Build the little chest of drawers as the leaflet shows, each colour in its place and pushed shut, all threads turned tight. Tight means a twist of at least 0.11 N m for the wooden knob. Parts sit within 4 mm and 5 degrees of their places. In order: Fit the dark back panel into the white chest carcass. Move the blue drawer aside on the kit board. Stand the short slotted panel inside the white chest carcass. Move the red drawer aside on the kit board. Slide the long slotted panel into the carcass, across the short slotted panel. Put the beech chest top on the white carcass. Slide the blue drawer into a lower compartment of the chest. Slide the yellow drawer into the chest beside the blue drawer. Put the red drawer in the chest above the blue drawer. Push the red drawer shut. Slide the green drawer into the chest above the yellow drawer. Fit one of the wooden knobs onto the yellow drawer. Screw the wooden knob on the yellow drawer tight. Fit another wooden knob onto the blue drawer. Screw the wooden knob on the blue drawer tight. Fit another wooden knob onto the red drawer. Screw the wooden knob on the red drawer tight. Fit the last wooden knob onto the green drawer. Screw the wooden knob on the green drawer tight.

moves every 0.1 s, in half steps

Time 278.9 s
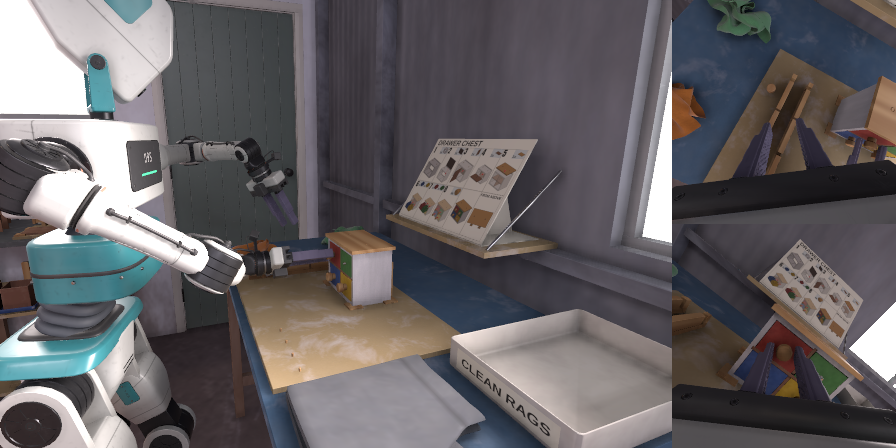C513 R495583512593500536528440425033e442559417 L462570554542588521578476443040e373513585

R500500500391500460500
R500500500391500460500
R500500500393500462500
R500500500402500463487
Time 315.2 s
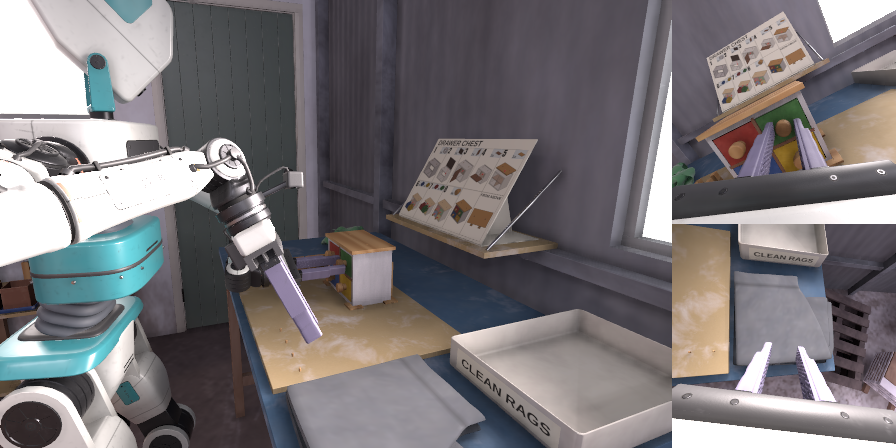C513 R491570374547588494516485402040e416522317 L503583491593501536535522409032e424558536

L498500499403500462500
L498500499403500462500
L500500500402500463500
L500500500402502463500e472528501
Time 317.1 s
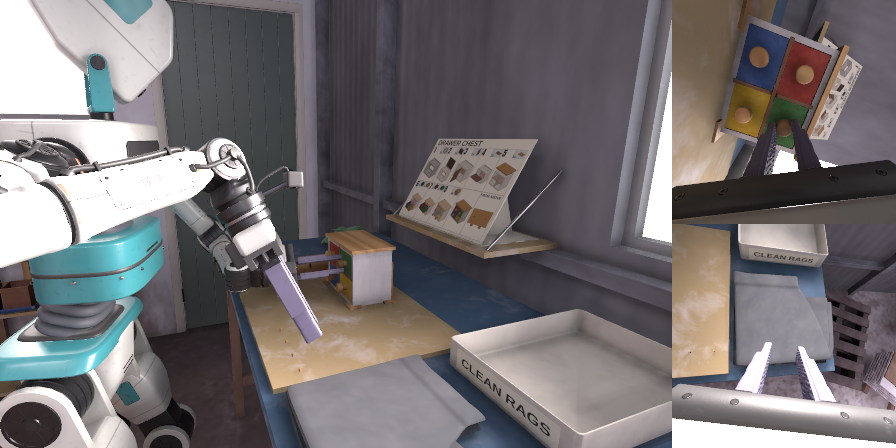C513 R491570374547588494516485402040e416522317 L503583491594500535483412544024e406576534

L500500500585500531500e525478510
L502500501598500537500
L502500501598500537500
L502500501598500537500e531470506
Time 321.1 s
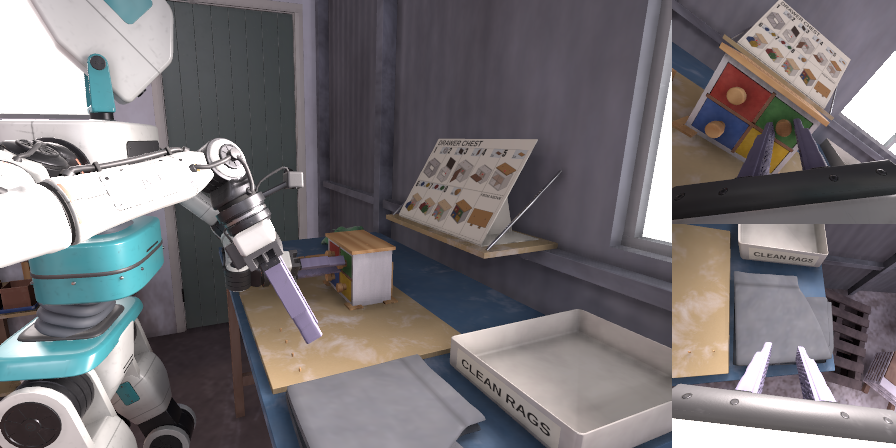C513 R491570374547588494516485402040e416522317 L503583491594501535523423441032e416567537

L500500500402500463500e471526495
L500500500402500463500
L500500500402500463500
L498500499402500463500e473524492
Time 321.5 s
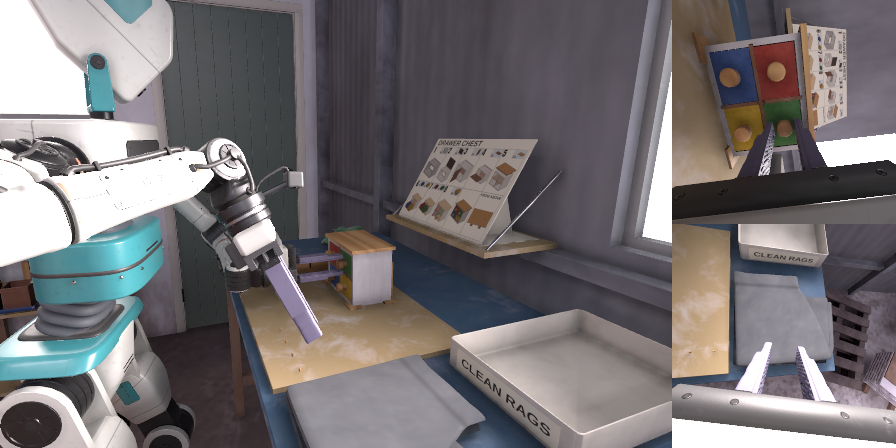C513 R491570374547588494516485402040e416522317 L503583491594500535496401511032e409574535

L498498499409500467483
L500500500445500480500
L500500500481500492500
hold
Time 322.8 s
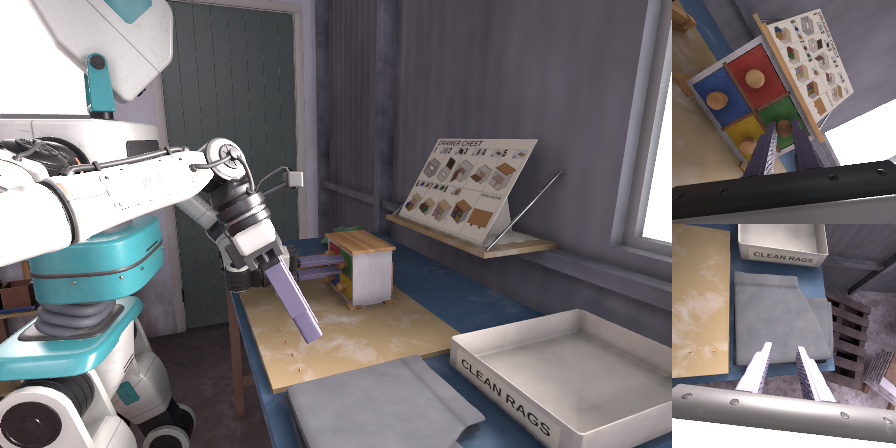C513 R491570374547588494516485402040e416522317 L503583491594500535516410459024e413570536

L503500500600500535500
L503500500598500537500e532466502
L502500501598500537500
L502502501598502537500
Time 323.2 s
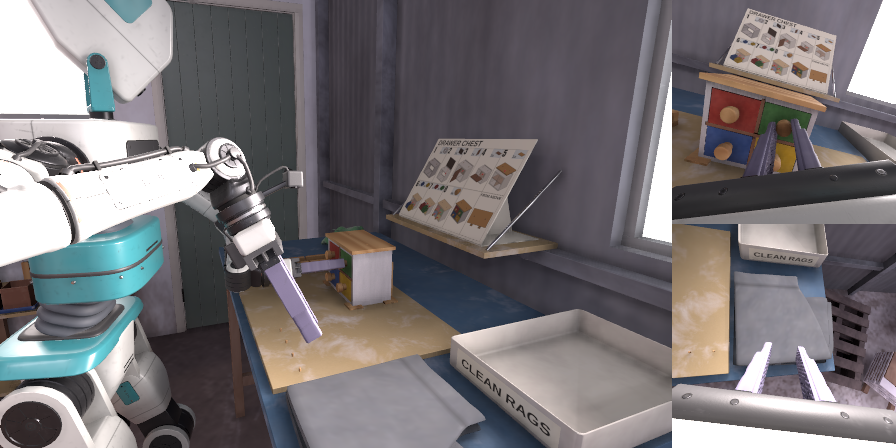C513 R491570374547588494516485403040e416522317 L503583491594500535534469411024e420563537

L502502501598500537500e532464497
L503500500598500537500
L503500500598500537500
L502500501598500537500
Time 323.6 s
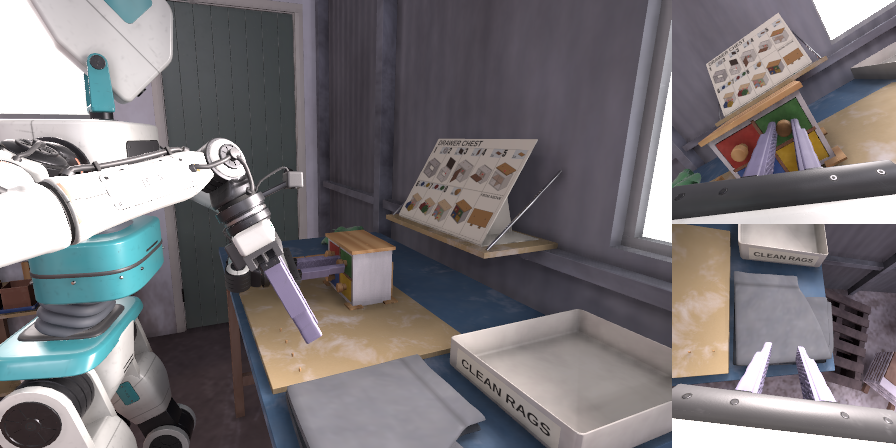C513 R491570374547588494516485402040e416522317 L503583491593500536533538414024e426555536

L502500501598500537500e533456487
L502500501598500537500
L503502500600500538500
L502502501600500538500
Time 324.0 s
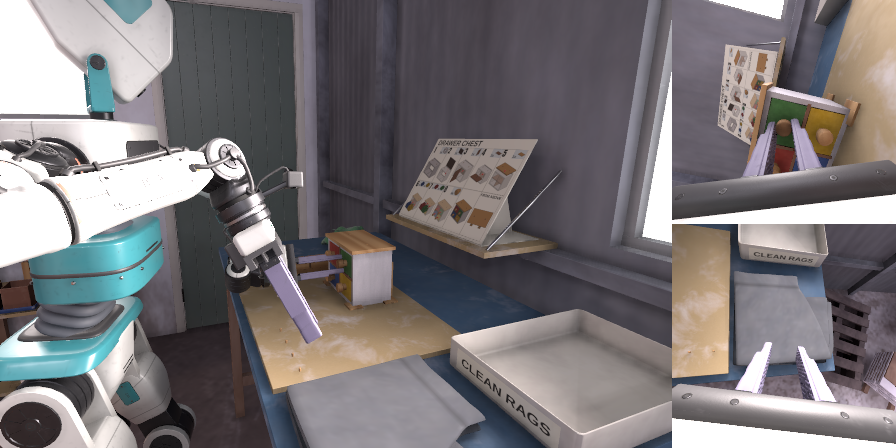C513 R491570374547588494516485403040e416522317 L503583491593500535510596475024e433546532

L503502500600500538500
L503502500594500536500
L504502501560498524500
L504502501524498511500
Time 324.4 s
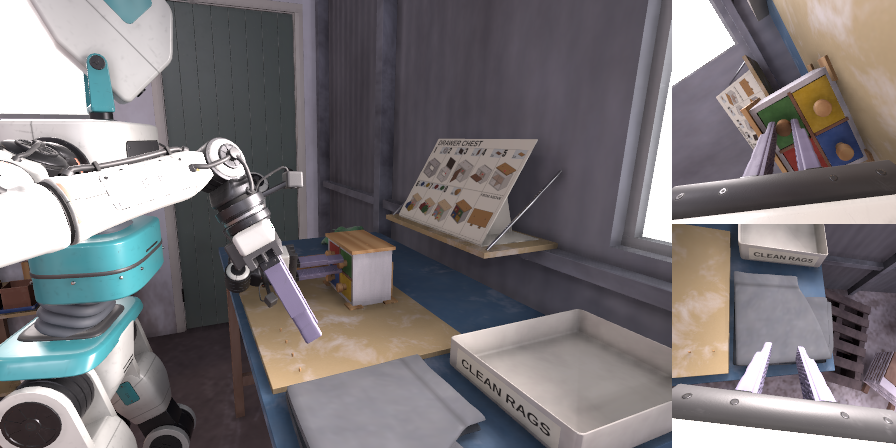C513 R491570374547588494516485402040e416522317 L503583491594500535486592536024e438538528

hold
hold
L500500500
hold
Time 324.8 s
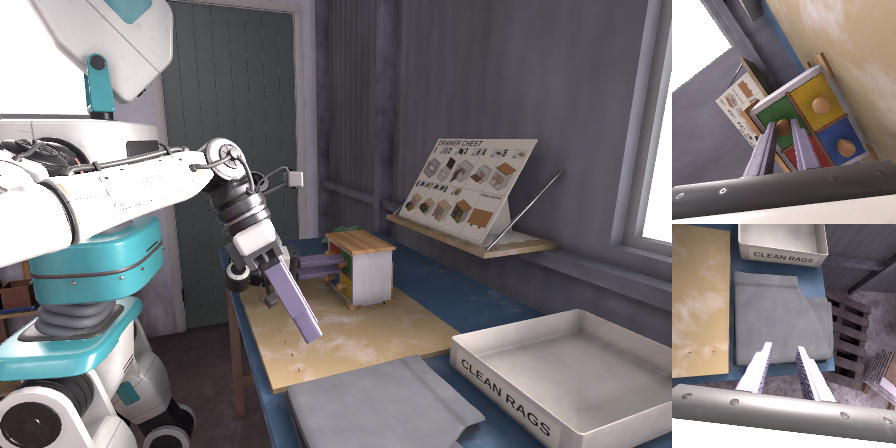C513 R491570374547588494516485402040e416522317 L503583491593500536485591539024e438538527

hold
hold
L502502501500500500516
hold
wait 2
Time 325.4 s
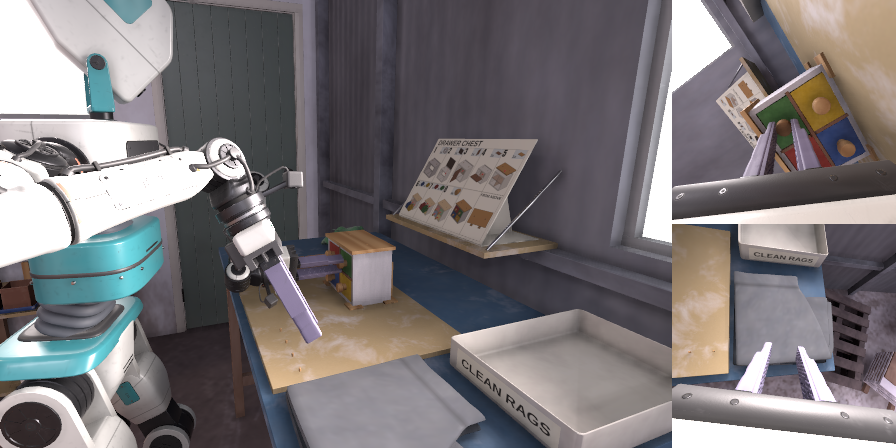C513 R491570374547588494516485402040e416522317 L503583491593500536485591539024e438538527

hold
L501500498
hold
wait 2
L494500498
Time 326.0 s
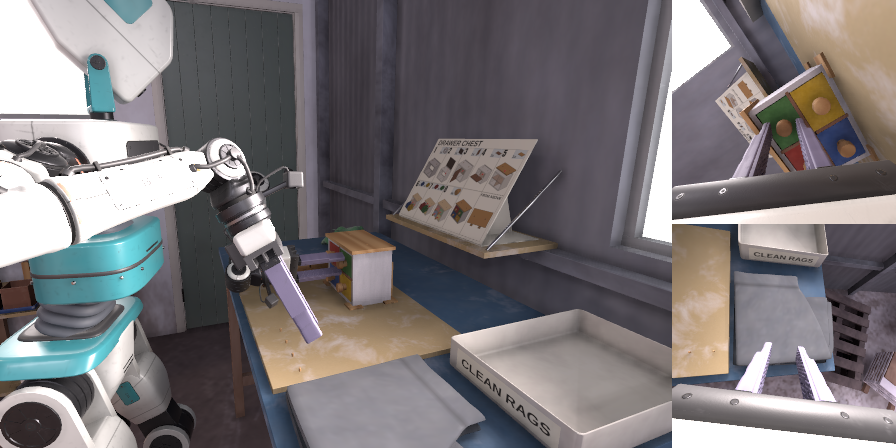C513 R491570374547588494516485402040e416522317 L503583491593500536485591539040e438538527

L487500495
L476498491500502503500
L466492491498504506540
L464478494495508513540
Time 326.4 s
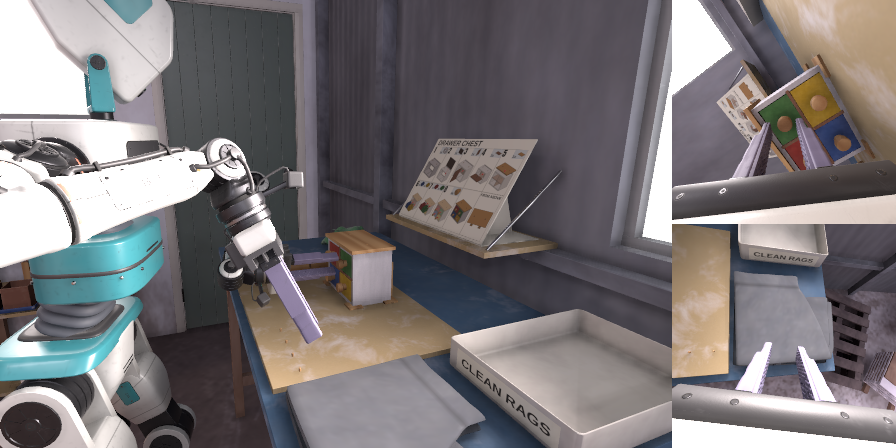C513 R491570374547588494516485402040e416522317 L499583490594502535484591539040e438537528

L467462500491514524540
L474446507487520536540e493388573
Re500500500 L478436516485524542537e477344584
L482436516486522540500e454358588
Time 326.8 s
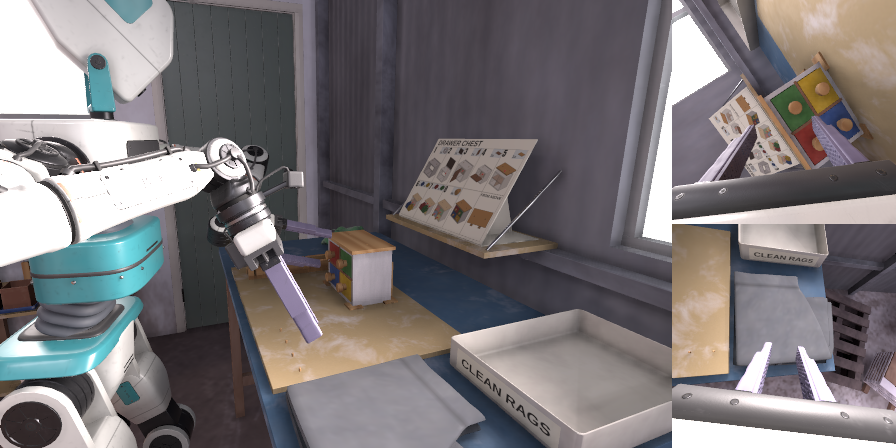C513 R491570374547588494516485402040e416522317 L492573491595524522469589534091e436515543

L485444513487520536500e438370573
L487450510487518533500e428356550
L485454509489516530500e419352525
L487456507491516528500e412354499
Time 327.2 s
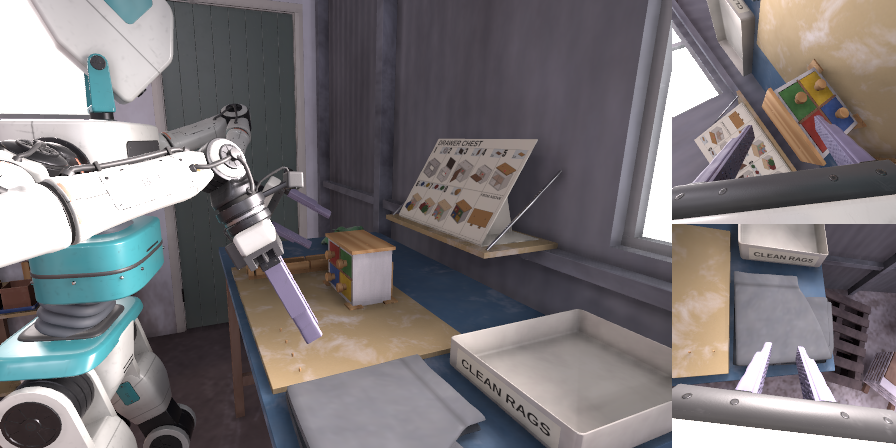C513 R491570374547588494516485402040e416522317 L488560494585552502450580532100e420484555

L487462507490514525500e412366479
L491470505494510518500e429398467
L495478503496506512500e451434469
Le476468481
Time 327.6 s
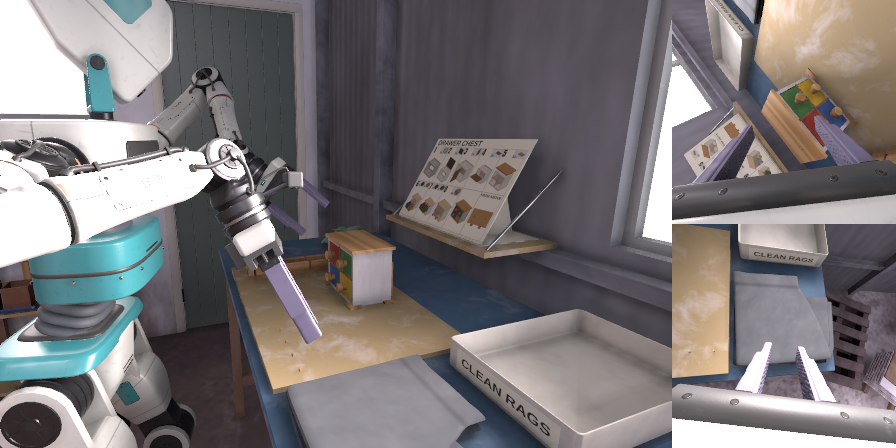C513 R491570374547588494516485402040e416522317 L486553495577564492441574532100e404462549

hold
hold
hold
hold
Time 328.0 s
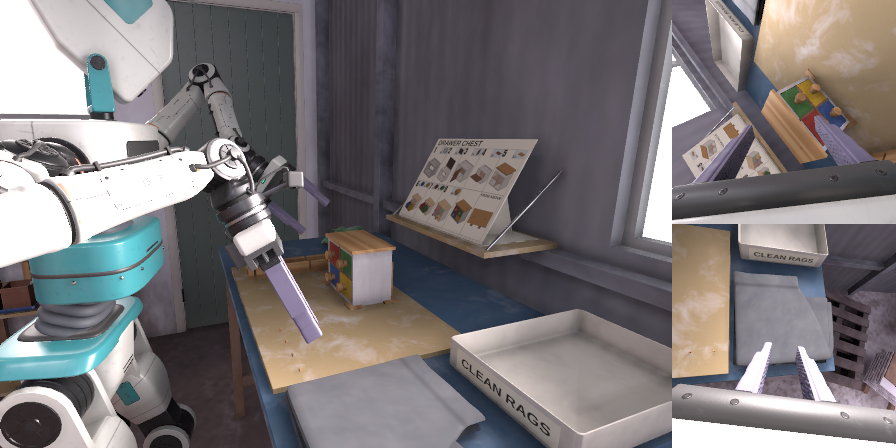C513 R491570374547588494516485402040e416522317 L486553495576564492441574532100e404461548

hold
hold
hold
hold
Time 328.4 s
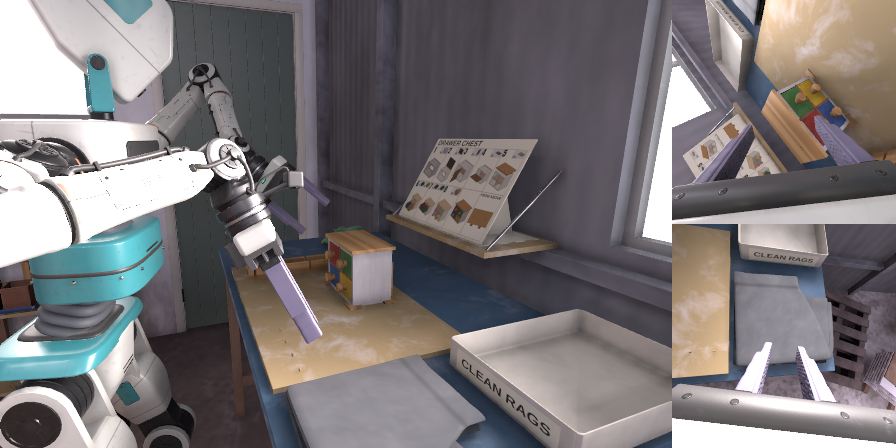C513 R491570374547588494516485403040e416522317 L486553495576564492441574532100e404461548

done
